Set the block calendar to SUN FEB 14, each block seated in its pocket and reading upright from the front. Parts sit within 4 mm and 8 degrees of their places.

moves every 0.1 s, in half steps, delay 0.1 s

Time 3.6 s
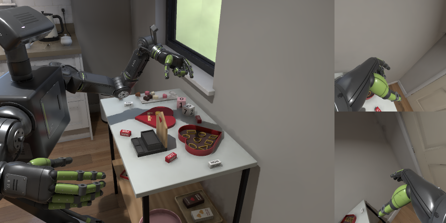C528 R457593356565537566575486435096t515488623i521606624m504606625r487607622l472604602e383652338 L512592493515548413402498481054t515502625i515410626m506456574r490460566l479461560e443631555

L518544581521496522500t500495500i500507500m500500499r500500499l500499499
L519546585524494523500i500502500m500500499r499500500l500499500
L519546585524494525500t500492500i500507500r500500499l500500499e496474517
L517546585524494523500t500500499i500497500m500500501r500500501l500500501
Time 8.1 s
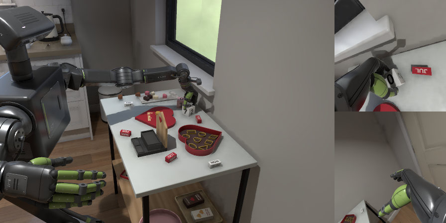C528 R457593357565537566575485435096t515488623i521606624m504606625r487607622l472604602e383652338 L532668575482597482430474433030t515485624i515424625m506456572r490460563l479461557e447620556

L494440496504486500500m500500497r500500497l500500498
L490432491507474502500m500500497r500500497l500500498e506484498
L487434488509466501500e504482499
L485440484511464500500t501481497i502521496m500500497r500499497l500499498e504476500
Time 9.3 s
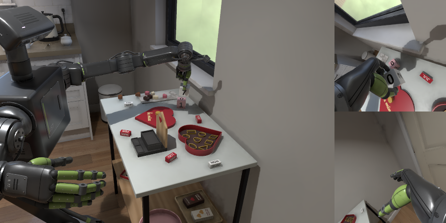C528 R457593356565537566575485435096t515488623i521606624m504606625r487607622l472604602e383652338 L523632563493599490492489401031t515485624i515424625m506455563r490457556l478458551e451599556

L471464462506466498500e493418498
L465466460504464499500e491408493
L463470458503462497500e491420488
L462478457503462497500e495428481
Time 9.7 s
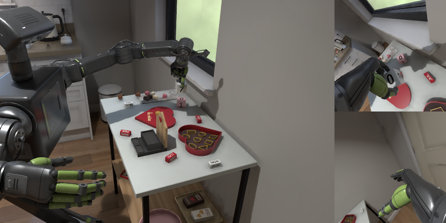C528 R457593356565537566575485435096t515488623i521606624m504606625r487607622l472604602e383652338 L516624555497600493518494402031t515485624i515424625m506455563r490457556l478458551e449582555

L463482454503462497500e493436477
L463484454501462497500e495446476
L461488453501462497500e495454476
L461492453501464497500e496460478
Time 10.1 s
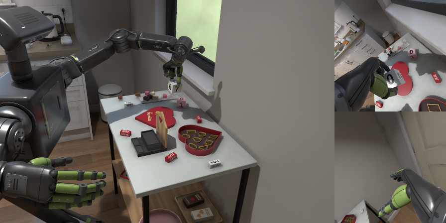C528 R457593356565537566575486435096t515488623i521606624m504606625r487607622l472604602e383652338 L508621545502600496546496411031t515485624i515424625m506455563r490457556l478458551e447569550

L463496452501464497500e496470482
L462496450500462496500e497476486
L462498450500462496500e496482489
L462500450500464496500e495488493
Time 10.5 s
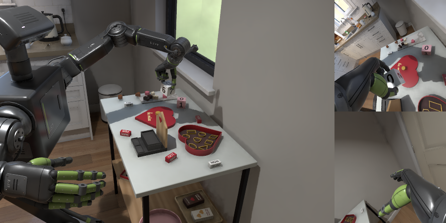C528 R457593356565537566575486435096t515488623i521606624m504606625r487607622l472604602e383652338 L500620535506600499569495428031t515485624i515424625m506455563r490457556l478458551e446564547

L462502450498464494500e496492500
L463502452498462494500
L463504452498462494500
L463506452498464494500
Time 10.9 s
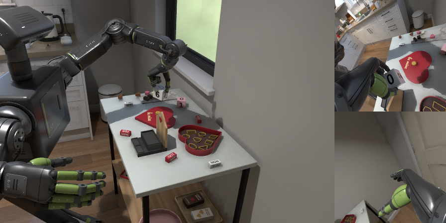C528 R457593356565537566575486435096t515488623i521606624m504606625r487607622l472604602e383652338 L491621525510599503587492451031t515485624i515424625m506455563r490457556l478458551e445562547

L463506452497464493500
L463508452497462493500
L463512454495462493500
L463516454495464493500
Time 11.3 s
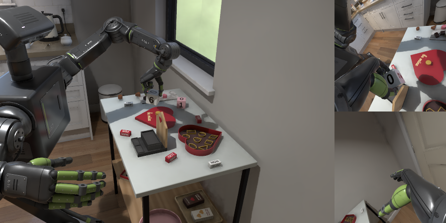C528 R457593356565537566575486435096t515488623i521606624m504606625r487607622l472604602e383652338 L483623514515599506596487477031t515485624i515424625m506455563r490457556l478458551e443561549

L464522456495464491500e489492506
L467528459495462491500
L471534464495462491500
L477540466495464491500e500524522
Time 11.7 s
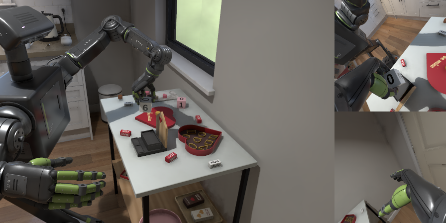C528 R457593356565537566575486435096t515488623i521606624m504606625r487607622l472604602e383652338 L476628506519598508598481502031t515485624i515424625m506455563r490457556l478458551e441559550

L489542476495468491500e504532522
L503542492495472493500
L511536500496478495500
L513528506497488497500
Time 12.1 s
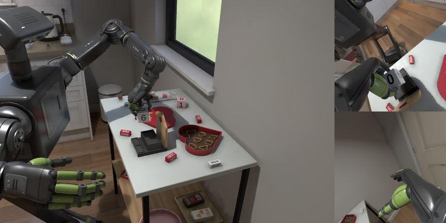C528 R457593356565537566575486435096t515488623i521606624m504606625r487607622l472604602e383652338 L474638501522597510593476529031t515485624i515424625m506455563r490457556l478458551e442565554

L513520506499494496500e506524511
L508514505e506526511
L504506505
hold
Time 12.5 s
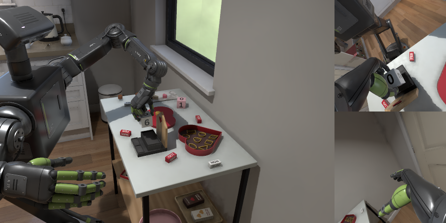C528 R457593356565537566575486435096t515488623i521606624m504606625r487607622l472604602e383652338 L477642501524597511591474533031t515485624i515424625m506455563r490457556l478458551e443569555

hold
L507518506497500503500
L512540510495500504500
L514546510497500503500
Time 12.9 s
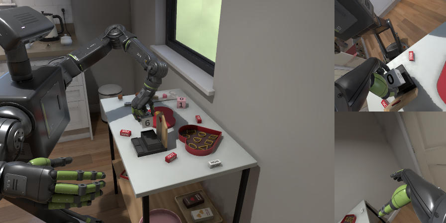C528 R457593356565537566575485435096t515488623i521606624m504606625r487607622l472604602e383652338 L477644502523597510591475533031t515485624i515424625m506455563r490457556l478458551e444570555

L512540508499500503500
L506530504498500501500
L501520502
L499514503
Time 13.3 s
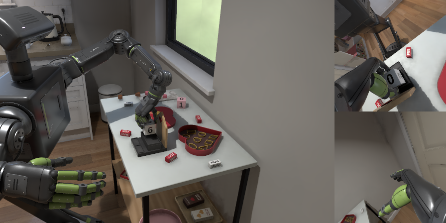C528 R457593356565537566575486435096t515488623i521606624m504606625r487607622l472604602e383652338 L480653503521598508591478534031t515485624i515424625m506455563r490457556l478458551e446576555

L499512503
L500512504
L498510505t501488498i502513498
Lt500496500i500504500
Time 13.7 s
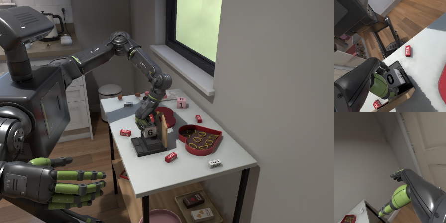C528 R457593356565537566575486435096t515488623i521606624m504606625r487607622l472604602e383652338 L480657503521597508591478534031t515485624i515424625m506455563r490457556l478458551e447578555

L498500501t500501500i500499500
Lt500503500i500497500
Lt500505500i500495500
Li500494500m500501505r500502504l501502502
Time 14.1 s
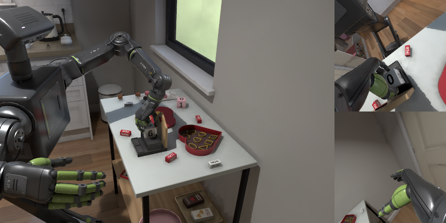C528 R457593356565537566575486435096t515488623i521606624m504606625r487607622l472604602e383652338 L480657503521597508591478534035t515488624i515421626m506455563r490457556l478458551e447578555

Lt500502500i500496500m500501506r500501504l500501503
Lt500499500i500499500m500500506r500502507l501502506
Lm500500506l500501504
Lm500500505r499500504
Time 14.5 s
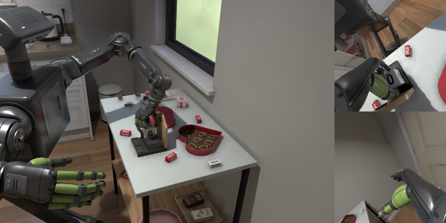C528 R457593356565537566575486435096t515488623i521606624m504606625r487607622l472604602e383652338 L480657503521597508591478534039t515490624i515417626m506456569r490459560l478460554e447578555

Lr500500502l500500502
Lm500500502r500500502
hold
Lr500500501l500500501
hold
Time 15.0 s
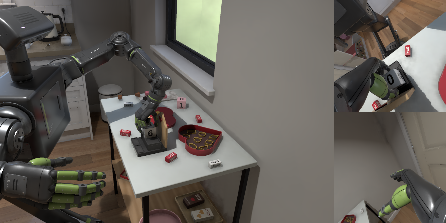C528 R457593356565537566575486435096t515488623i521606624m504606625r487607622l472604602e383652338 L480657504521597508591478534038t515489624i515417626m506456574r490459566l479461559e447578555

hold
L499500503l501500501
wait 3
L501486502
L499470503
L493452498500502500500
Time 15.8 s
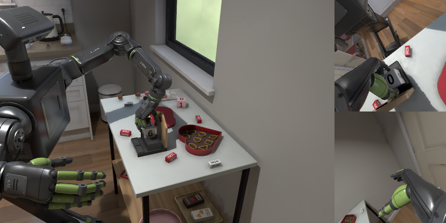C528 R457593356565537566575486435096t515488623i521606624m504606625r487607622l472604602e383652338 L480655504521597508591478534038t515489624i515417626m506456574r490459566l479461560e447577556

L485436495500508500500t500505500i500495500
L480422499502520499500
L481414505502532499500e481458496
L493414520504536499500e481460496
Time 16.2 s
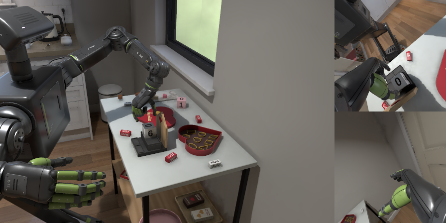C528 R457593356565537566575486435096t515488623i521606624m504606625r487607622l472604602e383652338 L476638504523597505595477520044t515494624i515412626m506456574r490459566l479461560e442569556

L505416535504536499500e482470498
L516422547504538499500e484478502
L521428554504538499500e484480502
L526438563506536498500
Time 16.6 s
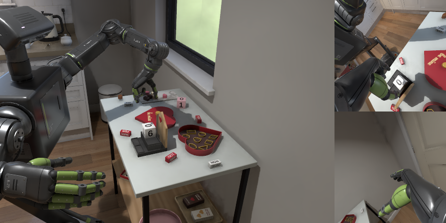C528 R457593356565537566575485435096t515488623i521606624m504606625r487607622l472604602e383652338 L479623511525597501597475495045t515494624i515412626m506456574r490459566l479461560e439565557

L531448570507536497500
L533460577507538495500e483488506
L537470580505538496500e481484507
L536478585507536495500e485494510
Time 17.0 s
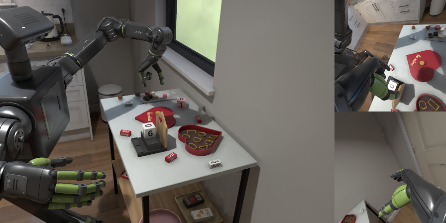C528 R457593356565537566575486435096t515488623i521606624m504606625r487607622l472604602e383652338 L486612526527596497591473467045t515494624i515412626m506456574r490459566l479461560e435562558

L537486587506536493500e487506516
L540492588506536493500e486512518
L540494588508536493500e487510518
L539500586508536493500
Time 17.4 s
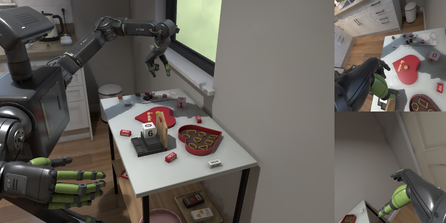C528 R457593356565537566575485435096t515488623i521606624m504606625r487607622l472604602e383652338 L495609547530595492574472440045t515494624i515412626m506456574r490459566l479461560e431563562

L539504586507538491500
L540510588509538490500
L537516587509536490500
L538524584509536490500
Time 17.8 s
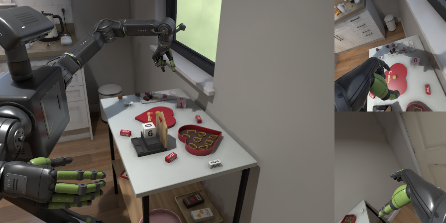C528 R457593356565537566575485435096t515488623i521606624m504606625r487607622l472604602e383652338 L503610563532594488555472422045t515494624i515412626m506456574r490459566l479461560e429566566

L538530584509536490500
L534540579509536490500
L532550573509536490500
L529560566510536488500
